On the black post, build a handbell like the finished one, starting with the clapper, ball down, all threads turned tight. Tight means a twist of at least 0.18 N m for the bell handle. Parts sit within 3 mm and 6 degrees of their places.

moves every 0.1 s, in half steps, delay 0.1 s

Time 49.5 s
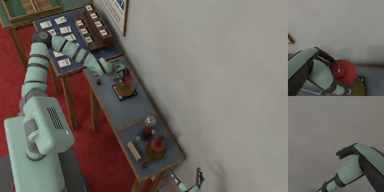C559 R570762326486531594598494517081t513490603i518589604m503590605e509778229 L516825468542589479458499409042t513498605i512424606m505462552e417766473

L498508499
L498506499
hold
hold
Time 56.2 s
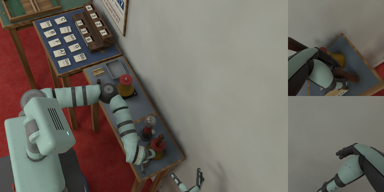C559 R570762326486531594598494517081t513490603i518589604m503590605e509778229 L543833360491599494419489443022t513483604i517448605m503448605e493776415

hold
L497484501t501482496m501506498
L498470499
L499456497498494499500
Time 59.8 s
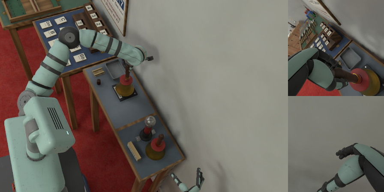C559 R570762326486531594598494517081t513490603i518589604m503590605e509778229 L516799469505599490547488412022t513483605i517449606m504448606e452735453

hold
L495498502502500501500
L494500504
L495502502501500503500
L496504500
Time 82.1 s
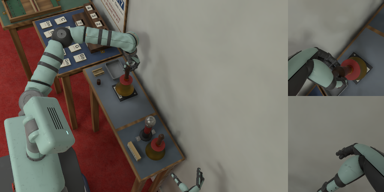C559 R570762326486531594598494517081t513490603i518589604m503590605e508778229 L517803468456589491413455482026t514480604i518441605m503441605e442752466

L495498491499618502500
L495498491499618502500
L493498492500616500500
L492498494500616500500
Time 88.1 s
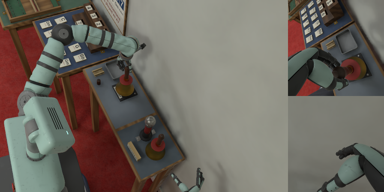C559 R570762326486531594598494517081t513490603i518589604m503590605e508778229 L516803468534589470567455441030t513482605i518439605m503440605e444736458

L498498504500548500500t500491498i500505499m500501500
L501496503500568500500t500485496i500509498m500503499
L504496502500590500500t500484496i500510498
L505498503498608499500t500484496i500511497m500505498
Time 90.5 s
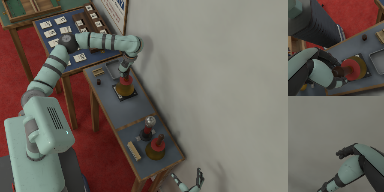C559 R570762326486531594598494517081t513490603i518589604m503590605e508778229 L516803467536589528570454555026t514480604i518441605m503441605e446762467

L496496509500616500500t498487497i499509498m501505499
L498496508503616499500
L499496506503616499500t498488497i499508498m501504498e496514504
L499496506501608498500t497489497
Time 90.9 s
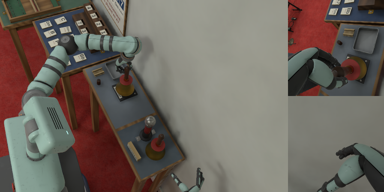C559 R570762326486531594598494517081t513490603i518589604m503590605e508778229 L516803468544589489587455480026t514480605i518441605m503441605e445766469

L498496504501566498500i500507498
L498498499500524500500t495488497i500507499m501504499
L497498496500504500500t495486496i500507498m501504499
Lt495485496i500508499m501505499
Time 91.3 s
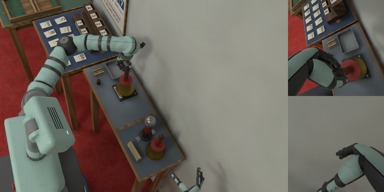C559 R570762326486531594598494517081t513490603i518589604m503590605e508778229 L516803468536589473571455446025t516480605i518443605m504441605e444767469

L496496498500500500500t494485496
hold
hold
hold
L496498496499486497500t495487497i499505498m500504499
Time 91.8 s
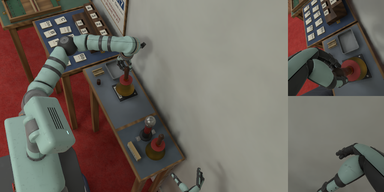C559 R570762326486531594598494517081t513490603i518589604m503590605e508778229 L516803468535590473571456446024t516480605i518444605m504441605e444767469

L495498493500470496500t498495499i500502500m500502500
L495498491499448497500t501500500i500499500m500499500
L496498489499428497500t501501500i500499500
L498498490499420497500t501501500i500498500m500498500
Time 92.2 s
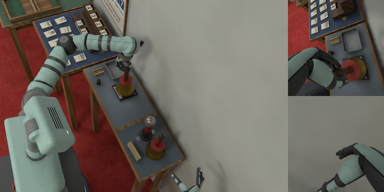C559 R570761326486531594598494517081t513490603i518589604m503590605e508778229 L515803468543589485583454469027t515481605i518443605m504440605e444764469

L497498492498420499500t501501500i500498500m500498500
L499498493497420501500t500504500i500496500m500495500
L499498493498426499500t499504499i499495500m500497500
L499496497500454500500t498503499i499495499
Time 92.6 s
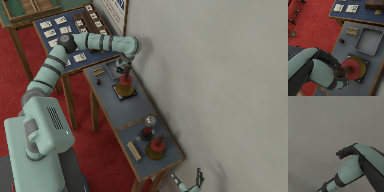C559 R570762326486531594598494517081t513490603i518589604m503590605e508778229 L516803467545589511586454522034t515484605i518438605m504437605e445761467

Lt498501500i499498500
Lm499500500
Lt499499500
Lt499497500i500502500m500502500
L496498500500502500500t499491500i500508500m500508500
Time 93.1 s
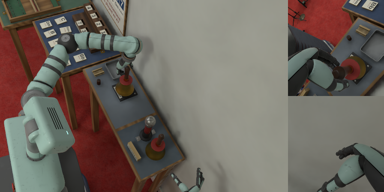C559 R570762326486531594598494517081t513490603i518589604m503590605e508778229 L516803467543589517582454533037t513486605i517435605m503436605e446761467

Lt500488500i500512500m500512500
L496498498500502500500t500491500i500512500m500511500
L498498499t501492498i500504499m500500499
Lt502478493i500510496m500502497
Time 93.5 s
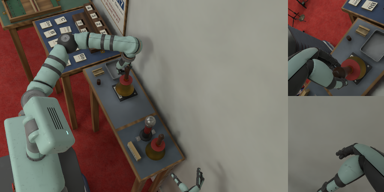C559 R570761326486531594598494517081t513490603i518589604m503590605e508778229 L515803467543589517583454532027t513483606i518442607m503444606e446761467

Lt503466486i499518492m500506495
Li499520492m501508496
L496498500500502500500t503467486i499523492m501512496
L496498500500512500500t503468487m501513496
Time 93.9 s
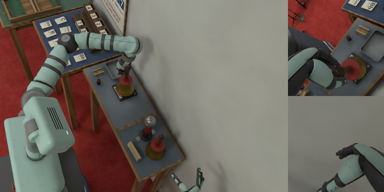C559 R570762326486531594598494517081t513490603i518589604m503590605e508778229 L515803467542589516583455532025t513479604i517441605m503441605e446761467

L497498501501522498500
L498498504501538498500t503468486
L497498505500552500500
L497498505500558500500
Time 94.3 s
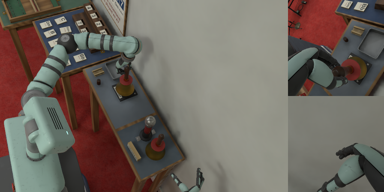C559 R570762326486531594598494517081t513490603i518589604m503590605e508778229 L515803467545589506588455513025t516479605i517441605m503443605e445762468

L497498505501560498500t499467486m501511496
L497498505501558498500
L497498505501558498500t496468486m501510496
L499498506501558498500
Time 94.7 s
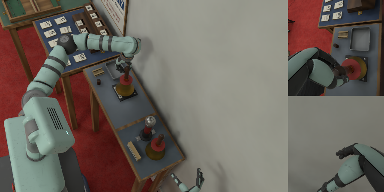C559 R570762326486531594598494517081t513490603i518589604m503590605e508778229 L515803467543589486585454474024t519479605i516441605m502444605e444765469

L500498504501554498500t493468486i501524491
L498498504501534498500
hold
Lt491468486
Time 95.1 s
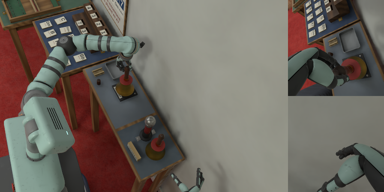C559 R570762326486531594598494517081t513490603i518589604m503590605e508778229 L515803468537589473573454449023t520479604i517441605m502444605e444767469

L498498499501502498500
Lt496475491i500518494m501507497
L499498502503500499500t496491498i500506499m501502499
L499500502503496499500t500501500i500499500m500499500
Li500499500m500498500
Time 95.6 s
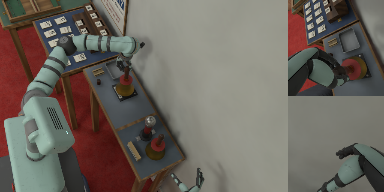C559 R570762326486531594598494517081t513490603i518589604m503590605e509778229 L515803468537589475573455449024t520480605i517441605m502444605e444767469

Lt499501500i500498500m500497500
Lt500501500i500497500m500497500
Lt499505499i500494500m500494500
L498496499t495505499i501496500
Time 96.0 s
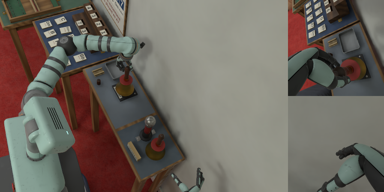C559 R570762326486531594598494517081t513490603i518589604m503590605e508778229 L516804468538589475574455450030t520482605i517439605m502442605e444767469

L498496499t494503500i501499500m501496501
L496488498t495504500i501497500m501495500
L494474499t497508500i500492500m501490500
L486462497500498500500t498513500i500487500m501485500
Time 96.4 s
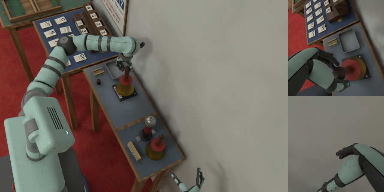C559 R570762326486531594598494517081t513490603i518589604m503590605e508778229 L515802468538589475574455450041t514488604i518434605m503435605e444766469

L474452489500494500500t499516500i500484500m500483500
Re502502501 L457450479500484500500t500517499i500487500m500483500e469452500
L440458468500474500500i500492500e449444499
L430466461498468499500t500506499i500494499e445452499
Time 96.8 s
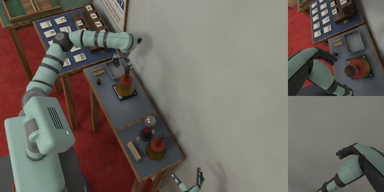C559 R570762326486531594598494517081t513490603i518589604m503590605e508778229 L509792465540589479578455456080t513507604i518415605m503414606e436756469

L429470454497466501500e448460497
L440470450499470502500e456452489
L457474452499480502500e467442481
L475480465497490501500e481448480
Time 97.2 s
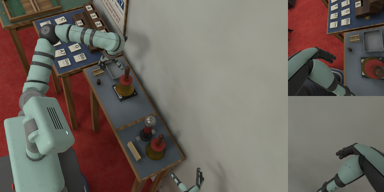C559 R570761326486531594598494517081t513490603i518589604m503590605e508778229 L496787456544589488585454473081t513510603i518411604m503411605e427748468

L488488483e493472488
hold
hold
hold
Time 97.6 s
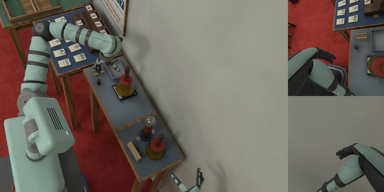C559 R570762326486531594598494517081t513490603i518589604m503590605e509778229 L493785452544589489586454478081t513510603i518411604m503411605e424741465

hold
hold
hold
L496498498
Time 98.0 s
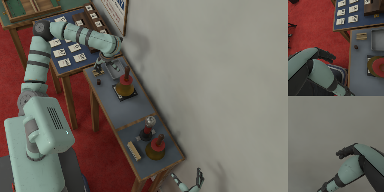C559 R570762326486531594598494517081t513490603i518589604m503590605e509778229 L493785452544589489586454478081t513510603i518411604m503411605e424741465

hold
hold
hold
hold
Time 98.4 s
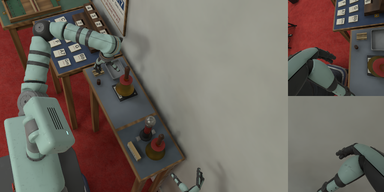C559 R570762326486531594598494517081t513490603i518589604m503590605e509778229 L493785452544589489586454478081t513510603i518411604m503411605e423741465

done
